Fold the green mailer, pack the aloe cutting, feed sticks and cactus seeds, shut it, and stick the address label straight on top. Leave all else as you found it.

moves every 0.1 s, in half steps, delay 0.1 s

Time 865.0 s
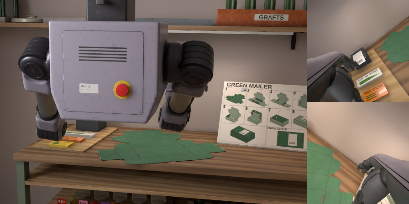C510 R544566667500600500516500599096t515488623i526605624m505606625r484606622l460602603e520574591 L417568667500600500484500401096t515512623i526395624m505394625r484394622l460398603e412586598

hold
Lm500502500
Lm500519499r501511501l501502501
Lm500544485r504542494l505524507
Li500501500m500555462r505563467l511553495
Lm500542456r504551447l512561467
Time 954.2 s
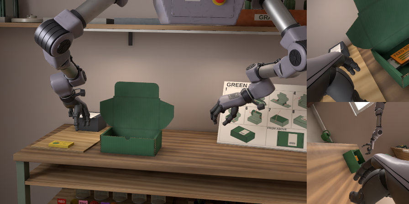C510 R572590648471589536404475484026t515526624i522567625m505567625r489540566l473538560e623516567 L423599655510599497475500403073t515497625i525409626m505409626r489460566l473462559e421504567

L416506502500502500500
L440504502
L467502501
hold
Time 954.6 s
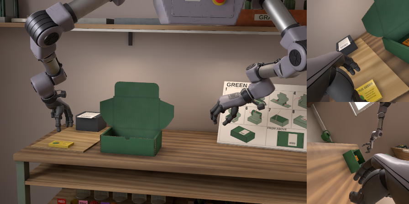C510 R572590648471589536404475484026t515526624i522567625m505567625r489540566l473538560e623516567 L409600655510599498475500403073t515497625i525409626m505409626r489460566l473462559e414499574

hold
L492534507499502502500m500501500
L485568515t500499500i500499500
L493582516t500493500i500502500m500503499r500500499l500500499
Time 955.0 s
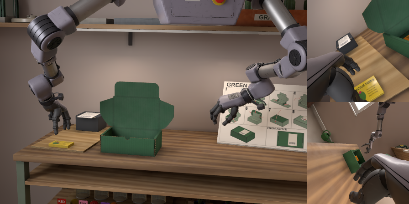C510 R571590648471589536404475484026t515526624i522567625m505567625r489540566l473538560e623516567 L407605656510599497474500404073t515497625i525409626m505409626r489460566l473462559e416503575

L496574509500502500500t500499500i500501500m500501500r500501500l500500501
L497546503t500495500i500502500m500503500r500500499l500501500
Lt500503500m500499500r500500501l500500501
hold
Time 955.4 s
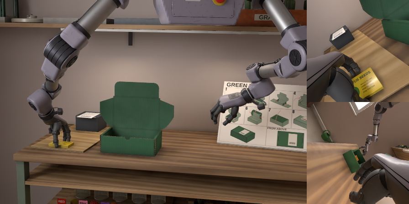C510 R572590648471589536404475484026t515526624i522567625m505567625r489540566l473538560e623516567 L407617658510599497473500404067t515493625i524411626m505412625r489460565l473463559e426519583

Lt500499500m500502500
Lt500494500i500503500m500506501
Lt500490500i499507500m500510501
Lt500491500i499510500m500506500
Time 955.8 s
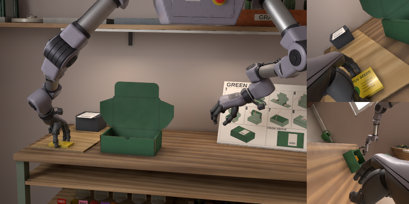C510 R572590648471589536404475484026t515526624i522567625m505567625r489540566l473538560e623516567 L407617658510599497473500404061t515490625i524414626m505415626r489460566l473462560e426518583

Lt500497500i499509500m500505500
Lt500502500i500504500m500501500
Lt500496499i500501499m500503499r500500499l500500499
Lt501487499i500502500m500506499r500500497l500500497
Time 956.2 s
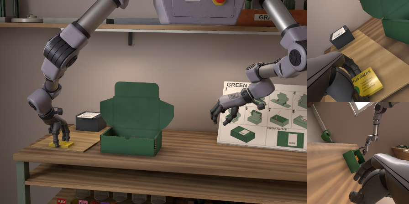C510 R572590648471589536404475484026t515526624i522567625m505567625r489540566l473538560e623516567 L407617658510599497473500404054t515489625i524420626m505419626r489460566l473462560e426518583

L500496500t501481497i500505499m500508498
L502472501t501483498i500507500r500500497
L503444499t501483497i499510499m500510498r500500497l500500498
L505430498m500511498r500500497l500500498
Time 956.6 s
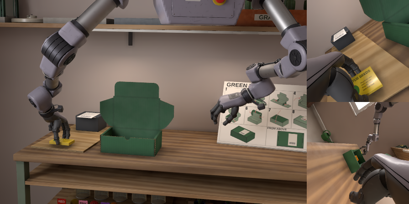C510 R572590648471589536404475484026t515526624i522567625m505567625r489540566l473538560e623516567 L407611658510599497473500404051t515485624i524419626m505419625r489460562l473462557e422514579

L510430498r500500497l500500498
L512458499r500500497l500500498
L506486501
Lm500509498r500499497l500499498
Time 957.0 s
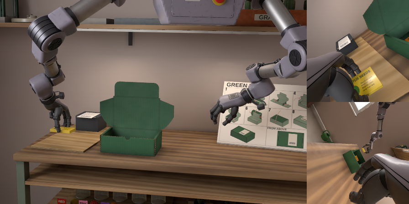C510 R572590648471589536404475484026t515526624i522567625m505567625r489540566l473538560e623516567 L409601658510599497473500404051t515485624i523420625m505420625r489460559l473462554e416504576

hold
L498500499
Lr500499499l500499498
L510494502
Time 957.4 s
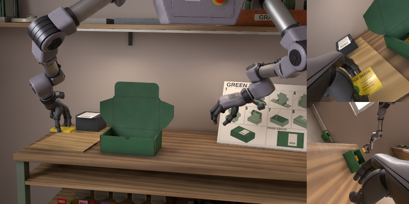C510 R572590648471589536404475484026t515526624i522567625m505567625r489540566l473538560e623516567 L409601658510599497473500404051t515485624i523420625m505420625r488459557l473461553e416504576

L528484506
L553478508
L578478507500498500500
L594484500
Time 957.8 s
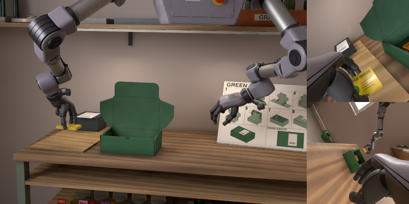C510 R571590648471589536404475484026t515526624i522567625m505567625r489540566l473538560e623516567 L420597659510599497473500404050t515485624i523420625m505420625r488458556l472460551e418504571

L598494496501496498500
L600498492
L600498492500496500500
L599498494
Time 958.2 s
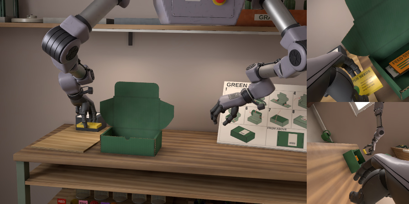C510 R571590648471589536404475484026t515526624i522567625m505567625r489540566l473538560e623516567 L441596658510599497476500403050t515485624i523420625m505420625r488458556l472460551e436515562

L599498494500498500500
L599498494501498498500
L597498493501496498500
L595500492500496500500
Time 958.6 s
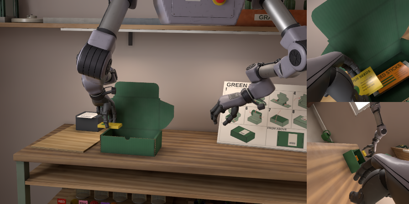C510 R571590648471589536404475484026t515526624i522567625m505567625r489540566l473538560e623516567 L463595657510599498479500402050t515485624i523420625m505420625r488458556l472460551e465526557

L593506493
L572526495500498500500
L540556498
L516570498
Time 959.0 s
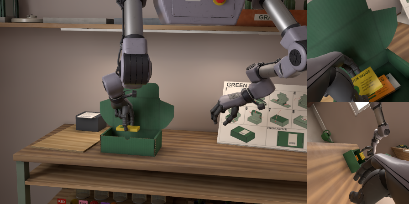C510 R572590648471589536404476484026t515526624i522567625m505567625r489540566l473538560e623516567 L479602655510599498480500402050t515485624i523420625m505420625r488458556l472460551e490530560

L503560499
L500540500t501491499i500504499m500505499
L500522500t500501500i500501500m500501500
L498510499i500499500m500499500
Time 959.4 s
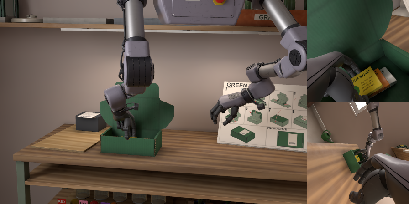C510 R572590648471589536404475484026t515526624i522567625m505567625r489540566l473538560e623516567 L479612655510599498480500402052t515487624i524420625m505420625r488458556l472460551e490531563

hold
Lt500499500i500499500m500499500
Lt500501500i500499500m500499500
Lt500505500i501495500m500495500
Lt500508500i501493500m500492500r500501505l500501504
Lt500506500i500495500m500494500r500502506l501502505
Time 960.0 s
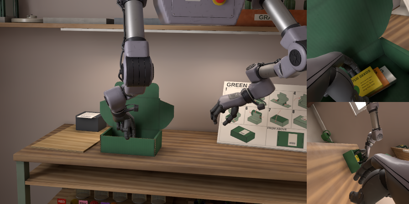C510 R572590648471589536404475484026t515526624i522567625m505567625r489540566l473538560e623516567 L479612655510599498480500402060t515490624i524415625m505416625r488458556l472461551e490531563

Lt500503500m500498500r500502506l501502506
R497500501 L500496500r500501505l500501505
R491504505 L500478500r500500504
R482510512501500498500 L500456500
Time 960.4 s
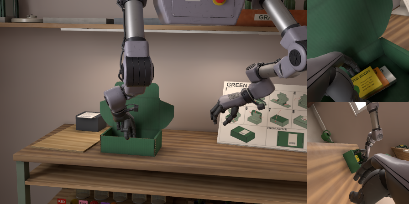C510 R571590648471589536404475484026t515526624i522567625m505567625r489540566l473538560e621517567 L479611655510599498480500402068t515495624i524412625m505412625r489460564l473463558e490531562

R473514516502500496500 L499426497t500499500
R467516520502500495500 L500402496502500496500t500497500i500502500m500502500
R466516522502500495500 L509400495509498480500t500494500i499505500m500506500
R467516520502500496500 L520406496515494463500t500491500i499509500m500509500
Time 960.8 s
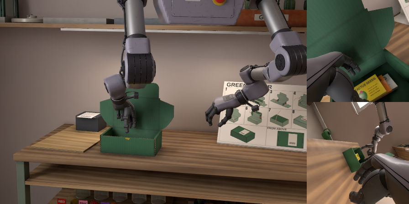C510 R565593652474589538404478483026t515526624i522567625m505567625r489540566l473538560e606523568 L479593655513599500481502402065t515493624i524413625m505413625r489460566l473463559e488527555

R471514516502500496500 L528408497519494452500t500489500i499510500m500510500
R482508512 L535408500524492447500t500489500i499511500m500511500
R491504505 L535412500524492447500t500490500i499511500m500511500
L538414499523492444500t500491500i499511500m500511500
